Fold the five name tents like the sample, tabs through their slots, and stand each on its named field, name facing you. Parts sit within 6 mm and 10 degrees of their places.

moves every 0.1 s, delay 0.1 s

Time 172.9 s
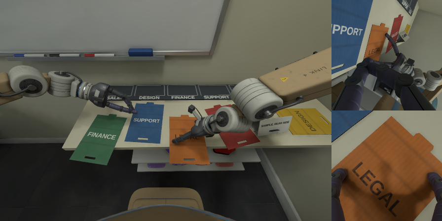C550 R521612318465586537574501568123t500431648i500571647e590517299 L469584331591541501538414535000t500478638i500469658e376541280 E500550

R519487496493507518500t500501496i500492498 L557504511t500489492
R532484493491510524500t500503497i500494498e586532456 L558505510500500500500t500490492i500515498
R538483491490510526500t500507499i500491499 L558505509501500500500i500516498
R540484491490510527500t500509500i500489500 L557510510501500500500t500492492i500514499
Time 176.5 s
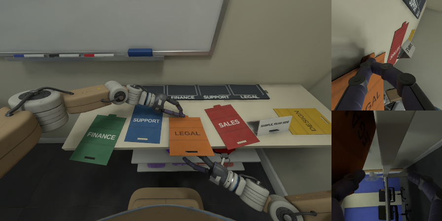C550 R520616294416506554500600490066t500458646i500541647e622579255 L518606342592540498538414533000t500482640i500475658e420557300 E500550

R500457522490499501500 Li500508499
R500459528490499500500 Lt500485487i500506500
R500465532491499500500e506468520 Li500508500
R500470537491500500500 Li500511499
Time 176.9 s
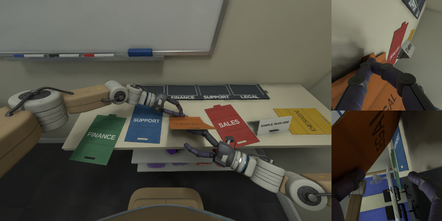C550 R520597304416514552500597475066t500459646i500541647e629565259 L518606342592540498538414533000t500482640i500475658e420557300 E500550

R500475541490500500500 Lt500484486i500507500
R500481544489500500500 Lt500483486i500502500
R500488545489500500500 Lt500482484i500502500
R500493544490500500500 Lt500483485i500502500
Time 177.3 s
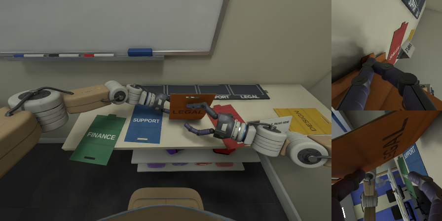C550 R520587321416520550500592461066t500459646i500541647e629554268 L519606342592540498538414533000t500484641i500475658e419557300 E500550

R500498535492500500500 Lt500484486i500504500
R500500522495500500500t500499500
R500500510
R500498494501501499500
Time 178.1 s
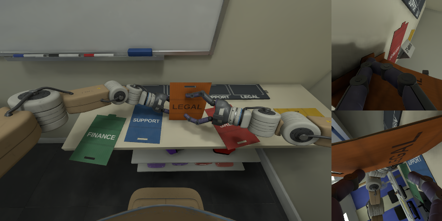C550 R520586327416523549500590456066t500458646i500541647e628551271 L519606341592540498538414533000t500482640i500474658e419557299 E500550

R498517456511500500500e502524482 Lt500482484i500511499
R498523459510500501500 L498504498t500481483i500507499
R499529461510500501500 Lt500483486i500503500
R499534466511500500500
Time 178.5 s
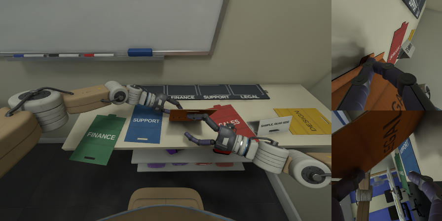C550 R520593308416516552500596471066t500458646i500541647e629561262 L519606341592540498538414533000t500484641i500474658e419557300 E500550

R498538472511500500500 Lt500482485i500503500
R498534478509500500500 Lt500483485i500505500
R499518488 Li500507499
Li500509499
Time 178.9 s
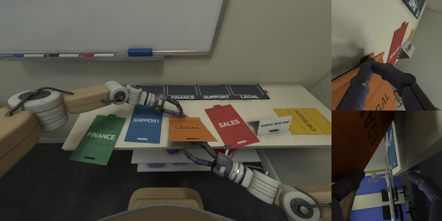C550 R520608296416508554500599485066t500458646i500541647e625574256 L519606342592540498538414533000t500482640i500474658e419557300 E500550

Lt500485486i500514499
Lt500485486i500516499
Li500512499
Lt500485486i500507500
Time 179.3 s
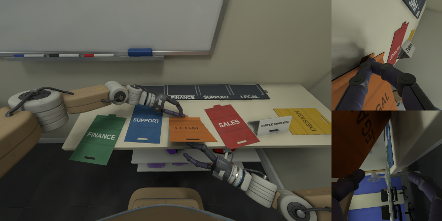C550 R520610295416507554500599486066t500458646i500541647e625575255 L519606342592540498538414533000t500483640i500474658e419557300 E500550

R499498499 Li500503500
R498498499 Lt500483486
Li500502500
Li500506500
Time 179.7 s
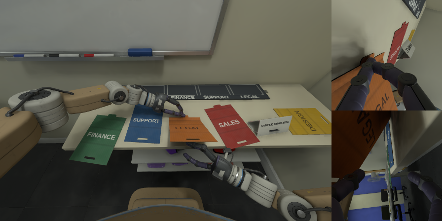C550 R520610295416507554500599486066t500458646i500541647e625575255 L519606342592540498538414533000t500483640i500474658e419557300 E500550

Li500508499
R500497500 Li500511499
R501484507497499500500 Li500515499
R501468517493499500500 Lt500483485i500510499
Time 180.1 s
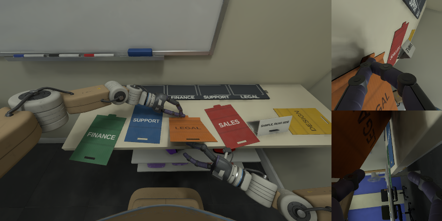C550 R520609296416508553500599485066t500458646i500541647e625575255 L519606342592540498538414533000t500482640i500474658e419557300 E500550

R501461526490499500500 Lt500483485i500505500
R500462531490499500500e509467518 Lt500483485i500503500
R500467536490500500500e504468521
R500471541489500500500 Li500505500
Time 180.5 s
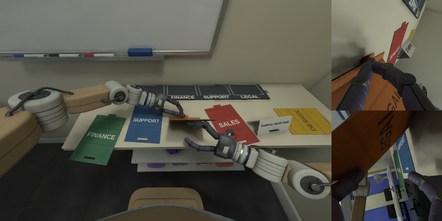C550 R520593308415515551500596472066t500458646i500541647e629563261 L519606342592540498538414533000t500483641i500474658e419557300 E500550

R500479544489500500500 Li500507500
R500485547489500499500 Li500509499
R500493549489500499500 Li500511499
R500500548489500500500t500501500 Li500505500
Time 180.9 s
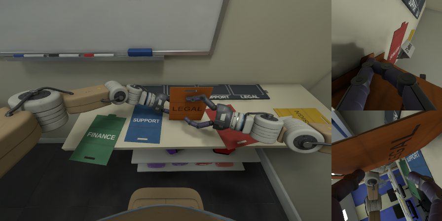C550 R520586328415523548500590457066t500458646i500541647e628552270 L519606342592540498538414533000t500484641i500475658e419557299 E500550

R500503540491500500500 Li500504500
R500505528493501499500e487495517 Li500503500
R500503514496501499500e492497510 Li500504500
R499500503t500499500e497499504 Lt500478481
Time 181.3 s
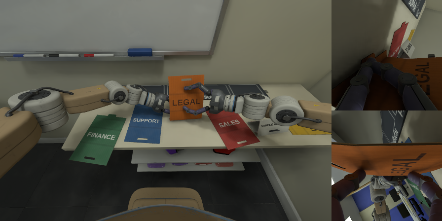C550 R520588343415529544500584446065t500459646i500541647e622549278 L519606341592539498538414533000t500483641i500475658e419557299 E500550

R499496482504501500500e506501493 Lt500470482
R499491460509500500500 Lt500475477
R499493448512500500500 Lt500482481
R499500446512500500500 Lt500485481i500512499
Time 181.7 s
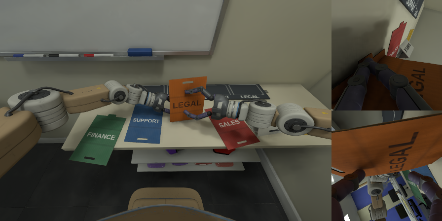C550 R520586333415525547500588453066t500458646i500541647e625549275 L519605342592539499537413533000t500478641i500470658e419557299 E500550

R498510446512500500500 Lt500486484
R498518448512500501500 Lt500486485
R499525454512500501500 Li500510500
R499532457512500500500e495531483
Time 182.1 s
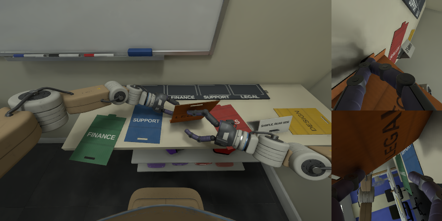C550 R520591310416517551500595469066t500458646i500541647e630557264 L519606341592540498538414533000t500481640i500474657e419557299 E500550

R498539463512499500500 Lt500486487
R498543470512500501500 Lt500484485i500507500
R499531480508500501500 Lt500484485i500506500
Lt500484486
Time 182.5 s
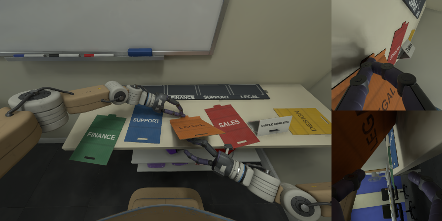C550 R520608296415508553500599485066t500458646i500541647e626571257 L519606341592540498538414533000t500483640i500474658e419557300 E500550

R499501498
Li500507500
Li500509499
hold
R502502499501497500500 L499502498500496501500t500483485i500504500
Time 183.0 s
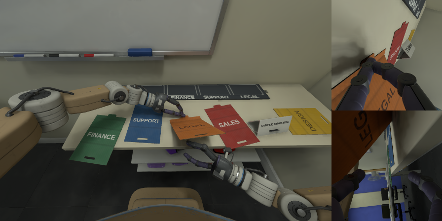C550 R520609295415507553500599486066t500458646i500541647e625574256 L519606342592540498538414533000t500484641i500474658e419557300 E500550

R510510497503490500500 L501499498499488501500
R512520495504487500500 L502495498499485501500
R503533494506491500500 L501492496500490501500
R492543494508496501500 L501489494t500484486i500506500
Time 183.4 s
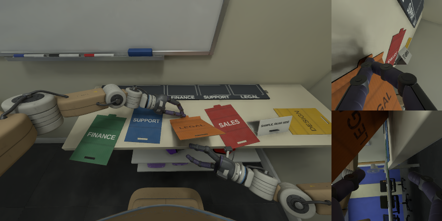C550 R523614294410505543501599490066t500458646i500541647e627572256 L519605342591541510534414539000t500482640i500471658e415559298 E500550

R486546497507499501500 L500489492t500487488e495493501
R486539500504500500500 L498492488i500507500
R492520500 L492496482t500488489i500507500
L485499479500500499500t500488490
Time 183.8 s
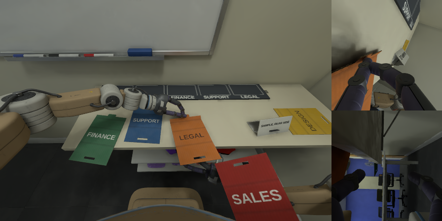C550 R519633293408500539499600499066t500458646i500541647e614586256 L519602338590541513533414539000t500480639i500468658e411557298 E500550

R499499499 L480501481500500498500
L477504484500500498500
L478507487500501498500t500489490i500507500
R500493496t500498500i500502500 L483508490500501498500
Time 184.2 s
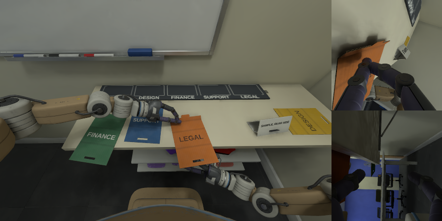C550 R518634293408500540500600499066t500458646i500541647e613587256 L512603331591540514531414540000t500479639i500467658e401559293 E500550

R502479486498500500500 L491509495t500487489
R503466483494500499500e523476503 L497510498t500486488i500509499
R501456491490500499500e526467507 L499508499500500500500t500489491i500509499
R499451502487500498500 Lt500487489i500512498
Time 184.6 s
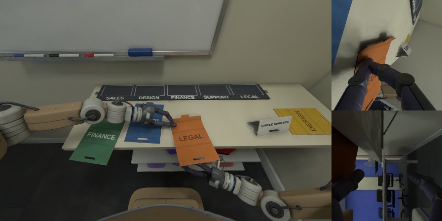C550 R519627289408503540501600495069t500457646i500543647e619581256 L507606328592537513530413539000t500480640i500471658e397561291 E500550

R498449510485499498500 Li500510499
R498453516484499498500 Lt500489490i500512499
R496458524483501498500t500499500 Lt500487489i500515499
R495464530483502497500 Lt500488489i500517498
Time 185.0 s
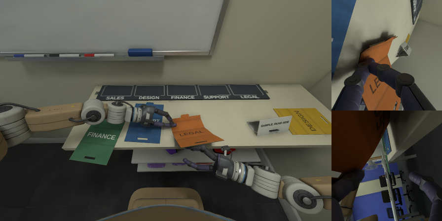C550 R519606292409515538504596473069t500457646i500543647e629566259 L507606328592537513529413539000t500479639i500473657e397562291 E500550

R494471535483502496500 Li500516499
R494478539484503495500t500498500e493472529 Lt500489490i500508500
R493487543485506494500e487475533 Lt500487488i500506500
R492495544487508493500e481479534 Li500504500
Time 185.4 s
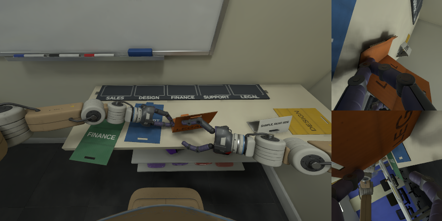C550 R516594307412529536508586450070t500457646i500543647e629553268 L507606328592537513529413539000t500481640i500473658e397561291 E500550

R492503543490509491500 Lt500487488i500504500
R493507537490509491500 Lt500485487i500505500
R495506524487507492500 Li500507500
R497504512485505492500 Lt500486487i500510499
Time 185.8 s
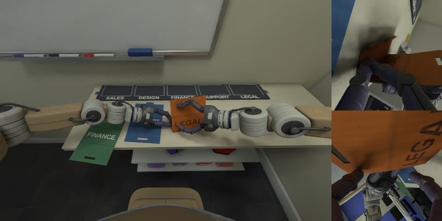C550 R513596326421545540510575435071t500456646i500543647e620546281 L507606328592536514529413539000t500482640i500473658e397562291 E500550

R498503507484504492500 Lt500483485i500512499
R499504506484504492500 Lt500481483i500514499
R499504505484504492500 Lt500477487i500507500
R498504503484503491500 Lt500475485i500505500
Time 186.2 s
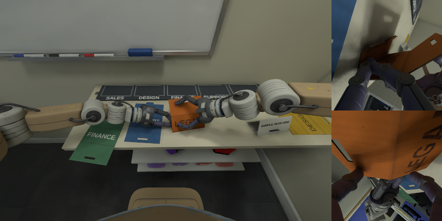C550 R513598330429562533512557419071t500456646i500543647e613538289 L507606328592536513529413539000t500481640i500473658e397562290 E500550

R498505503484503491500t500501500 Lt500476485i500505500
R498505503484502491500t500502500i500497500 Lt500476482i500506500
R499505502484502492500t500509500i500487499 Lt500485479i500504500
R499506501484502492500t500516498i500476496 Lt500487480i500505500
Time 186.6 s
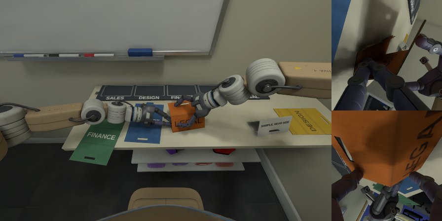C550 R512601332439577519514534407070t500456646i500543647e603532295 L508605329593535514528412539000t500477643i500468658e397562291 E500550

R499506500483501492500t500526495i500465491 Lt500487480
R499505500486500493500t500500501i500503501 Lt500483481i500504500
Rt500492502i500508502 Lt500482481i500508500
R500501501499500499500t500487502i500511502 Li500510499
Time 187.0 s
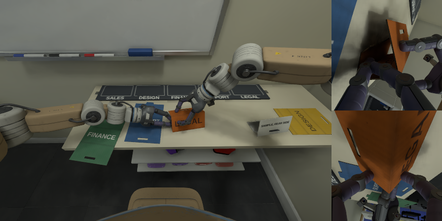C550 R512604331448585500515509402040t500472644i500529645e592529300 L507606329593535514528412539000t500481640i500473658e397562290 E500550

Rt500492501i500508501 Li500512499
Ri500501500 Lt500476486i500509499
Rt500498500 Lt500482482i500505500
Ri500498499 Li500504500
